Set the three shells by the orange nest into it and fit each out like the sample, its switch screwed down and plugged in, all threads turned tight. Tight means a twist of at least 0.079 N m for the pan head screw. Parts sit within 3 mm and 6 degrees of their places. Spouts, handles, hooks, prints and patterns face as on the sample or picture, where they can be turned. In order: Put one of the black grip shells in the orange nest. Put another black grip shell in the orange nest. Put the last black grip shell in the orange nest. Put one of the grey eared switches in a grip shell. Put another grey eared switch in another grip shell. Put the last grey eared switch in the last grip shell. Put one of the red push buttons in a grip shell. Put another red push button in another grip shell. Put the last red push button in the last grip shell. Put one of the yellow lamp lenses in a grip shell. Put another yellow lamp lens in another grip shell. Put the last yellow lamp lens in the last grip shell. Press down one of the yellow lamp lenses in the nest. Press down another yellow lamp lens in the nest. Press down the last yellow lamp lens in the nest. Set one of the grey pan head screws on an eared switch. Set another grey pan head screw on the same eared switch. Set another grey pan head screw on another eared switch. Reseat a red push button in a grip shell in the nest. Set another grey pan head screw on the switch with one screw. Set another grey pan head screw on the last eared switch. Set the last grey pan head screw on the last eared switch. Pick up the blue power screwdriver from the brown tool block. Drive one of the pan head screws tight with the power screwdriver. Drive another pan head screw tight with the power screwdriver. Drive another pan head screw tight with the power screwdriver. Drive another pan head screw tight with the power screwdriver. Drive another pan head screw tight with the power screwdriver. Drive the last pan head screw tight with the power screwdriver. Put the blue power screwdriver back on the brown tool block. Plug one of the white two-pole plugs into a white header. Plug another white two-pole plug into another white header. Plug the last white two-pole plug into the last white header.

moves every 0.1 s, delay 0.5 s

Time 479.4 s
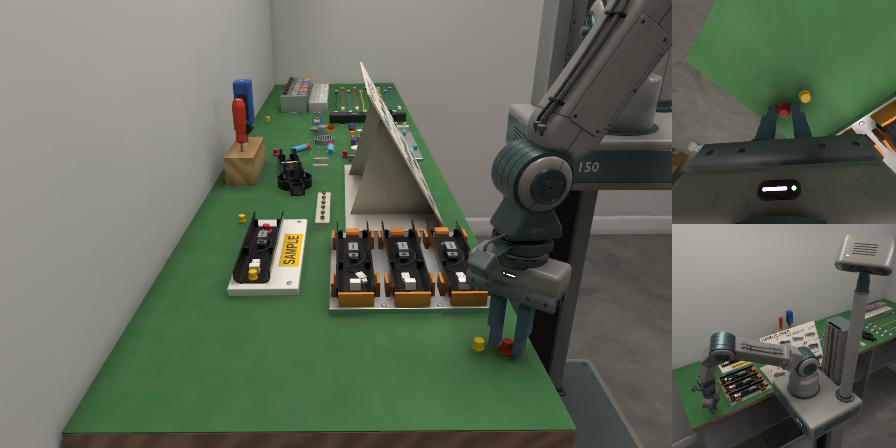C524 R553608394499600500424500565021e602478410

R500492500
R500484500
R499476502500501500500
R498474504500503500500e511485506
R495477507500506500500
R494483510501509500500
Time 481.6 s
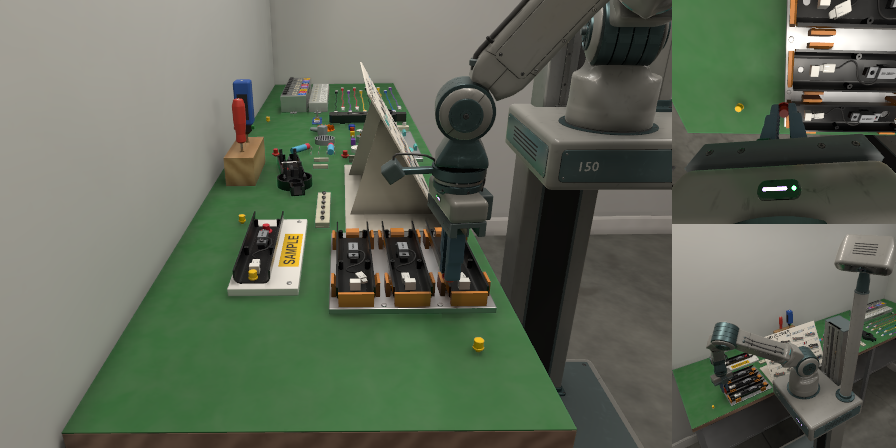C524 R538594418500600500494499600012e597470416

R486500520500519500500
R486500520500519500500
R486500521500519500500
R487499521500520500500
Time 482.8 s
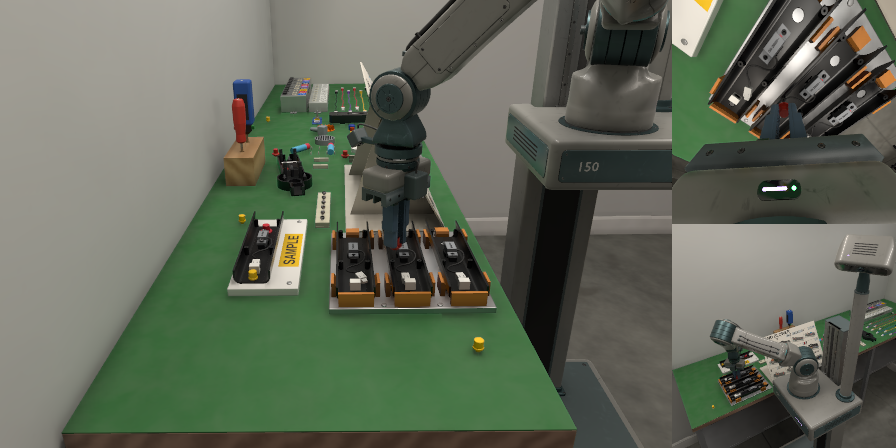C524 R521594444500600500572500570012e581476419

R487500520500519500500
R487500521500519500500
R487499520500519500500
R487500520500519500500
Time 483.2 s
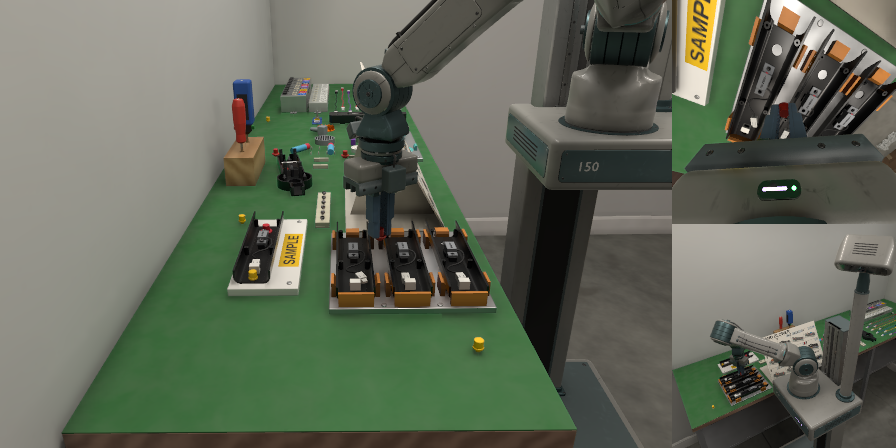C524 R516594453500600500589500546012e576479421

R489505517500516501500e487512504
R492510512500511501500
R496513505500506500500
R499513502
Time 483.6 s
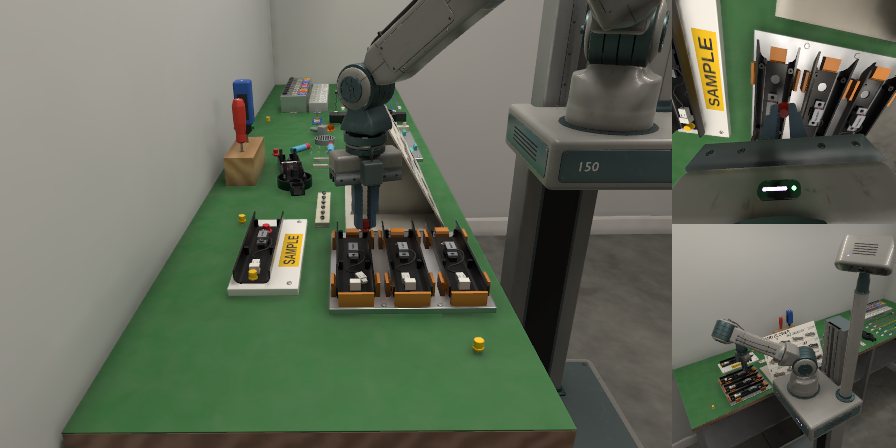C524 R510594462500600500598500520012e569482424

R500508501
hold
hold
R501504499
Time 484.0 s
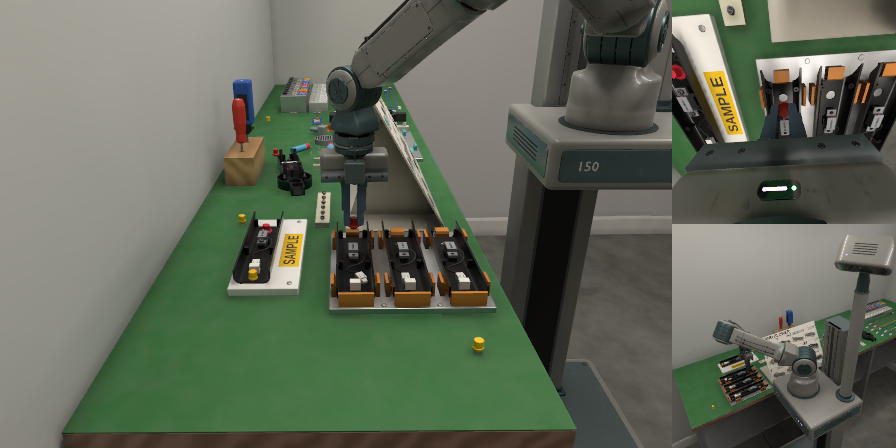C524 R506597468500600500600500500012e564486426

R500509499
R500511500
R500510500
R500509500
R500508500
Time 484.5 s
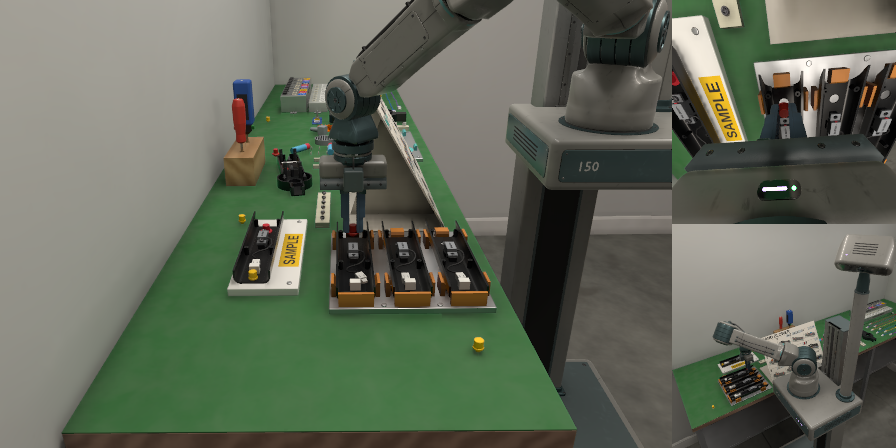C524 R506600468500600500600500499012e562488426

hold
hold
R500502500500500500510
R500502500500500500508
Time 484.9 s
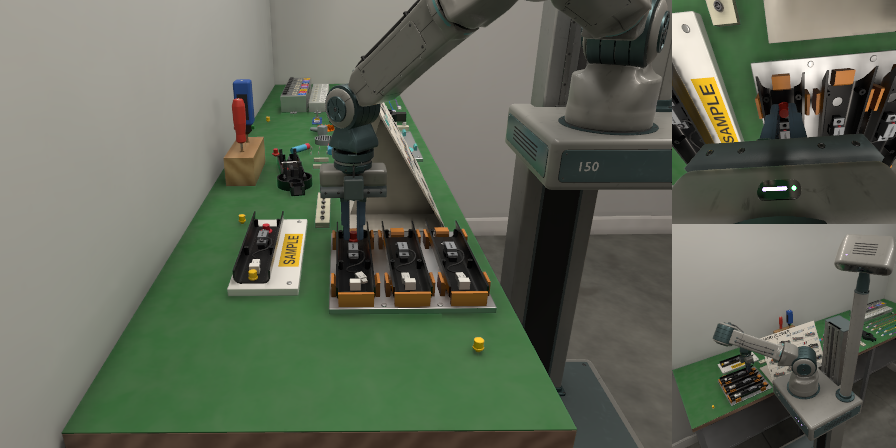C524 R506604468500600500600500499012e561491426

hold
hold
hold
R501498500
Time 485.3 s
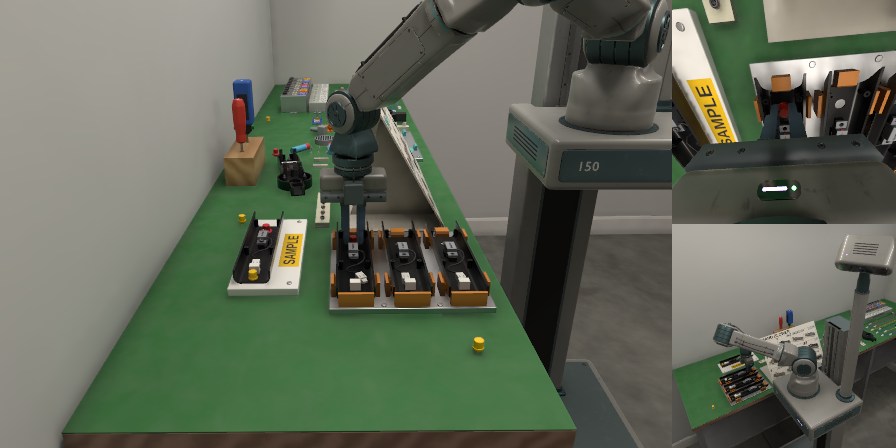C524 R506605468500600500600500499012e560492426

R501495500
R500489500
R499484500
R492480500
R484479500e500496502
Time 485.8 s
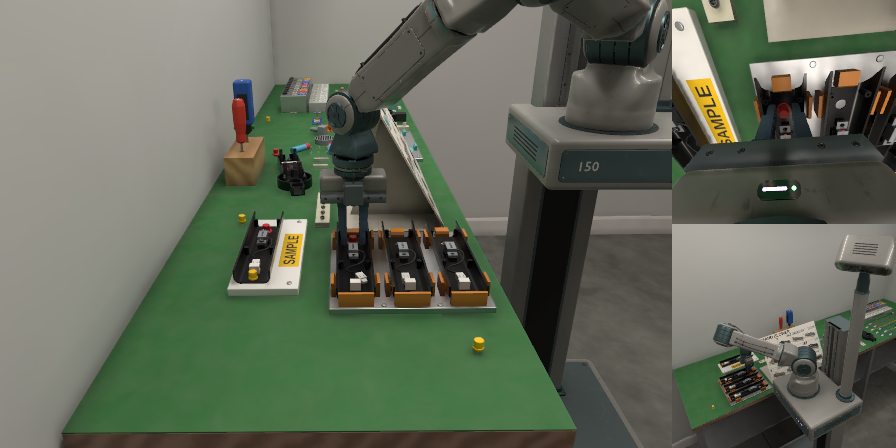C524 R506606468500600500600500499021e560492426

R471483500
R461489500
R460493501
R466495500
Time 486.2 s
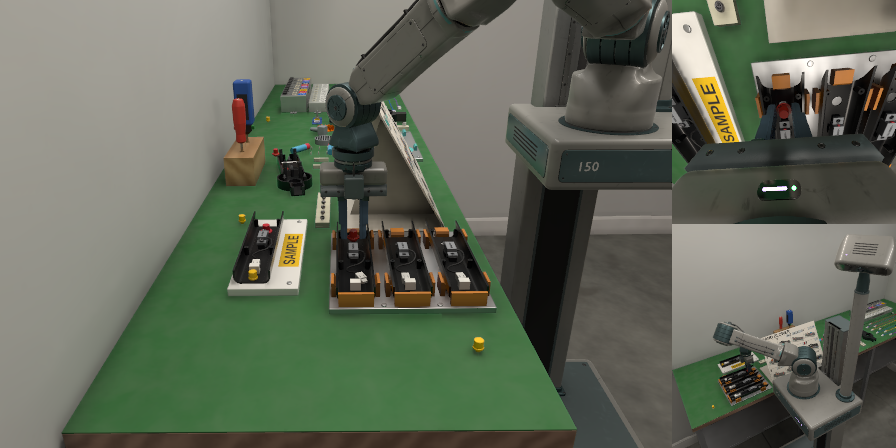C524 R506602468500600500600500499021e561489426

R476496500
R485498500
R493499500
hold
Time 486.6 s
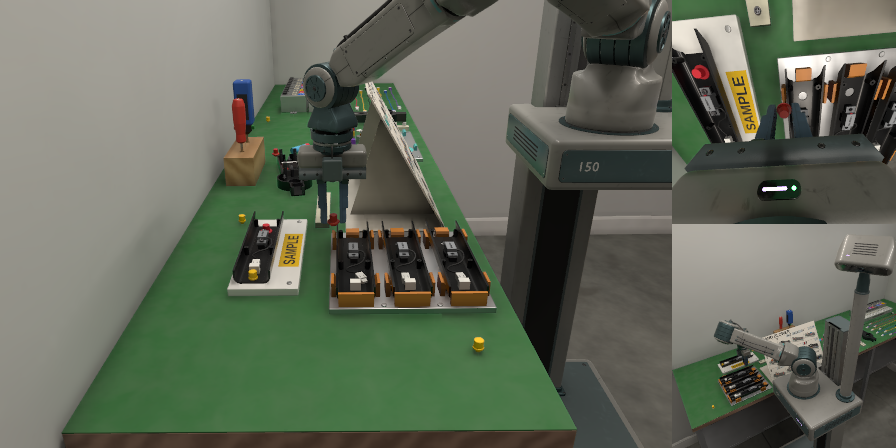C524 R495595468500600500600500499021e558490429

hold
hold
B495500500
B485500501
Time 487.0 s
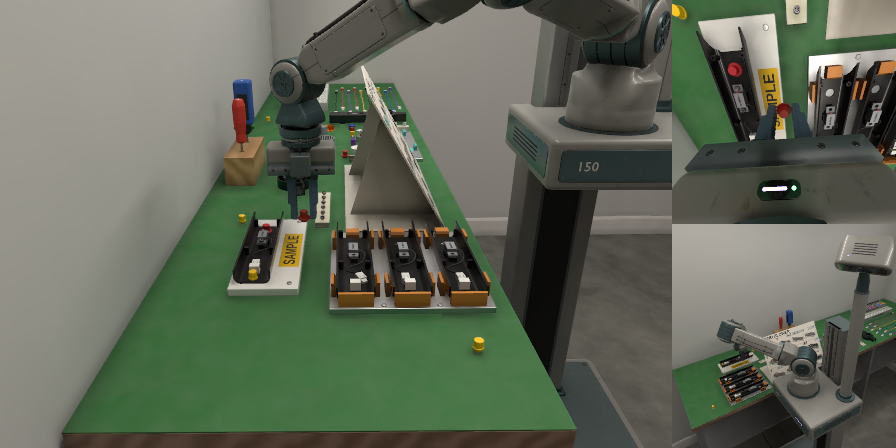C524 R484593468501600500600499499021e553493433

B473500502
B463500503
B454500504
B446500505
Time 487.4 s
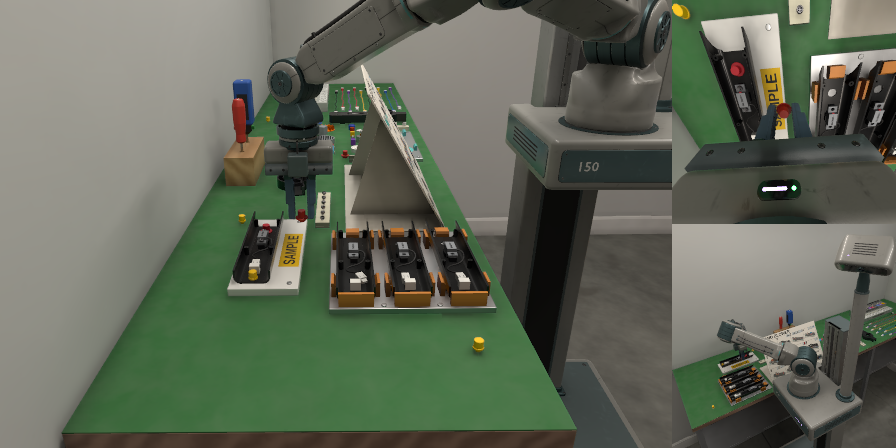C524 R484593468500600500600500499021e553493433

B440500506
B435499506
B432499507
B430499506
